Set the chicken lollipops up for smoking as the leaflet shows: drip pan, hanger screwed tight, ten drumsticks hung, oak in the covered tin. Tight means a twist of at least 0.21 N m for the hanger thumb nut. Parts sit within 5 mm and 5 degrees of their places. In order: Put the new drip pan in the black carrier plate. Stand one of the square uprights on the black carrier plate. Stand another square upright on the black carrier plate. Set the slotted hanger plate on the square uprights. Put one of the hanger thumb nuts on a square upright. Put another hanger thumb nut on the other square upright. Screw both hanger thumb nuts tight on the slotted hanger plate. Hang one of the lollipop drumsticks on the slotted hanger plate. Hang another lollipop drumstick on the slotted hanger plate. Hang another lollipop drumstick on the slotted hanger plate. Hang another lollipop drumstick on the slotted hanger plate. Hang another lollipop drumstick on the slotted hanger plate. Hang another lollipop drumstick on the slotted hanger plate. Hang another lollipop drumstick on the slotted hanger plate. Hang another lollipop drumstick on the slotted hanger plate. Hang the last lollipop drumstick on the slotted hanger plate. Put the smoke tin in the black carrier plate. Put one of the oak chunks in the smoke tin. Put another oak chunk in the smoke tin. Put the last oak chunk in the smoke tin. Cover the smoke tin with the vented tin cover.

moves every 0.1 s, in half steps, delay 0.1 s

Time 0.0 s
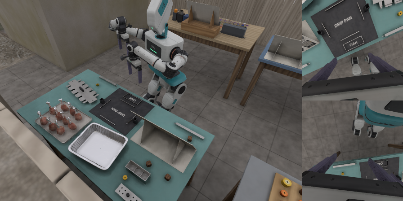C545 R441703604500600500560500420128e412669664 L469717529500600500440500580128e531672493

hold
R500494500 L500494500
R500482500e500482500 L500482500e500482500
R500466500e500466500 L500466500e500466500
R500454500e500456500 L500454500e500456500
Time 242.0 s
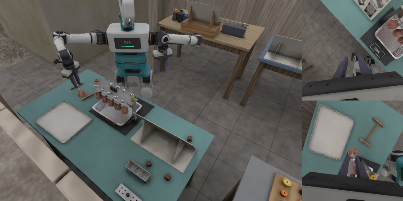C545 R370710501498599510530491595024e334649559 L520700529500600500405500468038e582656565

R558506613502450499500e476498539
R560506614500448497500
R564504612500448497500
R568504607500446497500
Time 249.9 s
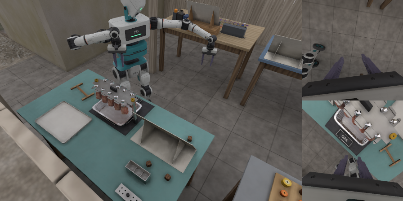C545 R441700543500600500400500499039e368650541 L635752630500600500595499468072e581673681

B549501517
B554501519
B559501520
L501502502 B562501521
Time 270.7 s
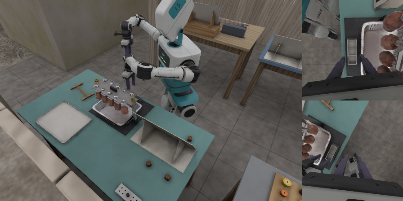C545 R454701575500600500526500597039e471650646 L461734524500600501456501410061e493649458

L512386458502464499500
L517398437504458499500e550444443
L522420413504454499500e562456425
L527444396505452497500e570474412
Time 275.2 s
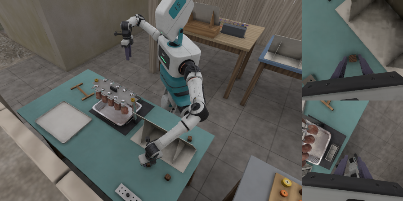C545 R454701575500600500526500597039e471650646 L498768380490597522591500541046e562670401

hold
L500500500500500500460
L500500500500500500460
L500500500500500500460
L500500500500500500460
hold
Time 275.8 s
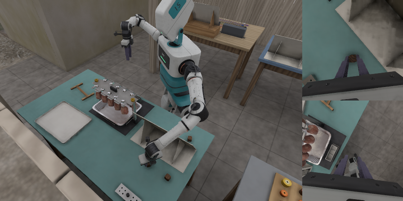C545 R454701575500600500526500597039e471650646 L498768380490597522591500541029e562670401

hold
L500498500
L500486500
L500472500
L500466500
L500468500
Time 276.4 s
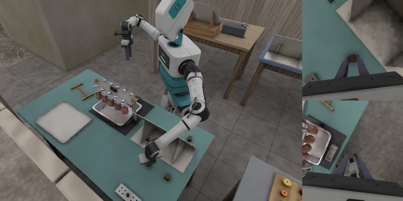C545 R454701575500600500526500597039e471650646 L498765380490597521591500541029e563669401

L500480500
hold
hold
hold
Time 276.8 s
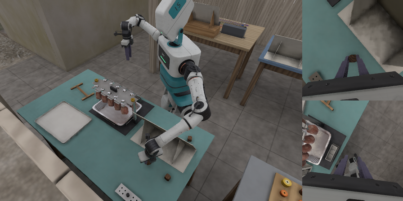C545 R454701575500600500526500597039e471650646 L498761380490597521591500541029e565668401

hold
L501478502
L501448504500502500500
L500414507
L502390510502504499500
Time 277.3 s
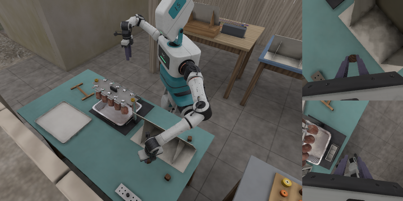C545 R454701575500600500526500597039e471650646 L498753381490597521592500540029e569666402

L501376512
L501370512502504499500e507472503
L501368512502504499500
L501370516502504499500
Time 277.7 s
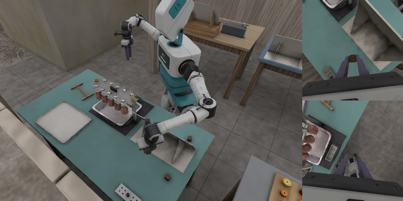C545 R454701575500600500526500597039e471650646 L498729383490597522592501538029e571663402

L504374527502504499500
L503378542502506499500
L505396570500506497500
L509418596500506497500
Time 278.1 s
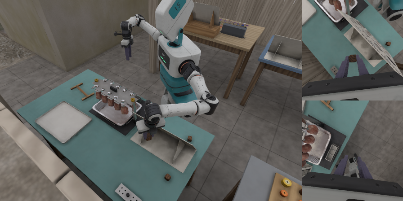C545 R454700575500600500526500597039e471650646 L499701388491597522594501535029e571657402

L510448615502506499500e517492503
L511474627503506500500e517494503
L512490631504508499500
L513498633504508499500
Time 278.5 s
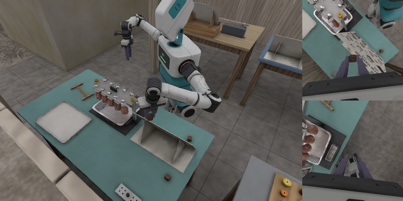C545 R454701575500600500526500597039e471650646 L501688412492597521595501531029e574655403

L511500634504506499500
L512502636503506498500
L511508634503506498500
L512520631504506499500e476470504
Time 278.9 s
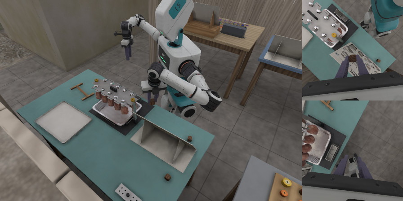C545 R454700575500600500526500597039e471650646 L503688441494597522596500527029e572653403

L510544622504506499500
L510570608503506500500
L507598583503506500500
L505616555504506499500
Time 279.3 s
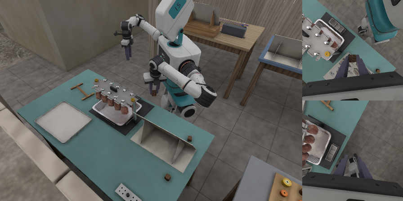C545 R454701575500600500526500597039e471650646 L506697467495598522597500522029e565647404

L504626534504504499500e477528494
L502630520503504500500e478530493
L500632514501504502500e471536493
L502632513501504502500e463540496
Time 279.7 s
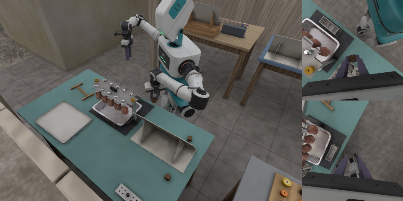C545 R454701575500600500526500597039e471651646 L506724475497597523598499519029e559652403

L502630513
L501622512501502502500e460560502
L501596509501502502500e473554500
L503568505501502502500e486544500
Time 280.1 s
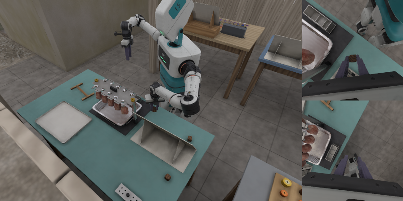C545 R454701575500600500526500597039e471651646 L507752478497597524599499516029e549662403

Re500498500 L502552503e493540500
L501544502
L500528500
L500516500
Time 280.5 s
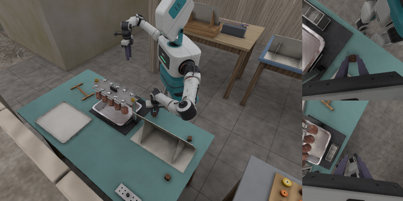C545 R454701575500600500526500597039e471650646 L507765478496597524599500515029e547671404

hold
hold
hold
L500502500
L500506500
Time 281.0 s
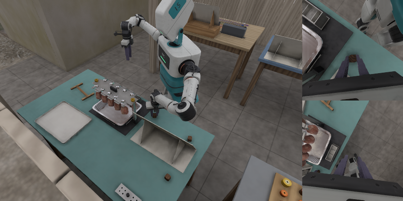C545 R454701575500600500526500597039e471650646 L507766478496597524599500515029e546672404

L500510500
L500512500
L500512500
L500500500
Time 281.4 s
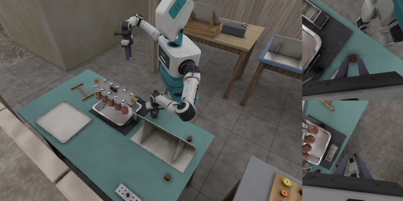C545 R454700575500600500526500597039e471650646 L507768478496597524599500515029e546672404

hold
hold
hold
hold
hold
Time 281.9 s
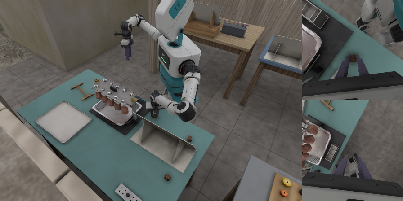C545 R454701575500600500526500597039e471650646 L507768478496597524599500515029e546673404

R500500500500500500507 L500500500500500500518
hold
hold
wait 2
R508508487498492501500 L502484496
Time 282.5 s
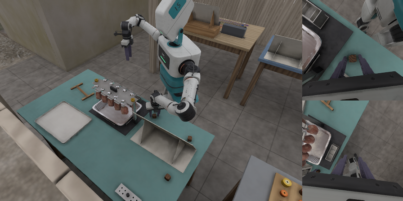C545 R454701575500600500526500597046e471650646 L507768478496597524599500515047e546673404

R517520469497482502500 L501464492
R530536442494466502500 L498436480497506500500
R541550420491452501500 L496412466493512500500
R549556407488444504500 L492398457490518500500
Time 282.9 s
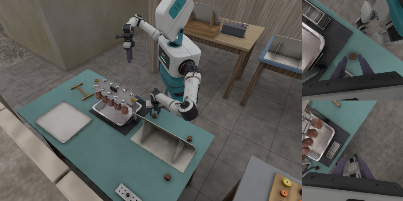C545 R458705568499600498512502599046e469650643 L507760476497597523599500514047e550669403

R554558403486440505500e457500439 L487392450488524501500e527452500
R556560402486440505500 L486390449487528499500
R555562400488440504500 L485390447486530500500
R556562399488440504500 L483392448486530500500
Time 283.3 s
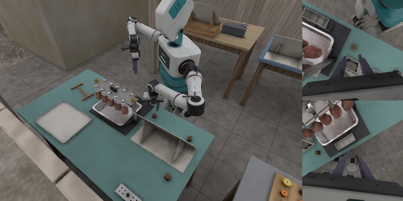C545 R469718548499599489468510594046e458651629 L504737466499599515600502497047e557659402

R556562399486440505500 L485392447486528500500
R555560400486440508500e468528398 L486394449487526499500
R555560400485442510500e477526391 L486398452487526499500
R554560399485444513500 L487418460490522500500
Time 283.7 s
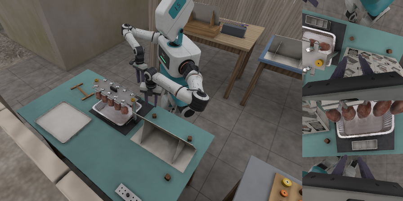C545 R483733523502598480426515565046e448658600 L501710453500600505596501473047e559651404

R554560399484442516500 L490444472493514500500e496474508
R554560399484440516500 L494470485496508501500
R554560399484442516500
R553558402483444514500
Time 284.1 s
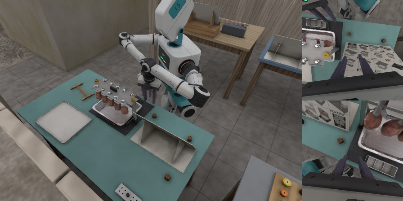C545 R494745504502596473405511531046e448664581 L499700448500600500593500464047e559647405

R549556407485446513500e525532417
R539546426489456512500e527526430
R528532449491470509500e521522453
R514516471493484505500
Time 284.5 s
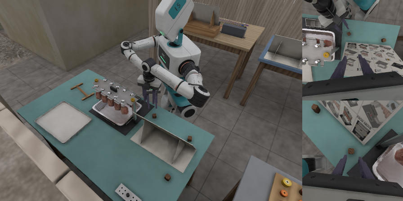C545 R505757485505594465400502491046e453672562 L499700448500600500593500464047e558647405

hold
R499500498
hold
hold
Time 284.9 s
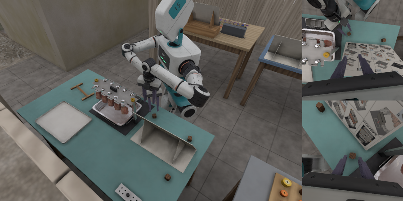C545 R506759481506593463401500484046e455673559 L499700448500600500593500464047e558647405

R501520492
R502538486
R503544483
R501536484
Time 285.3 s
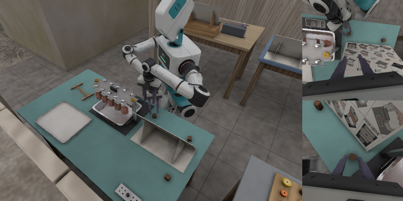C545 R507764479506593463401500484046e456676558 L499700448500600500593500464047e558647405

R501522492
hold
R500500500
hold
R500500500500500500460
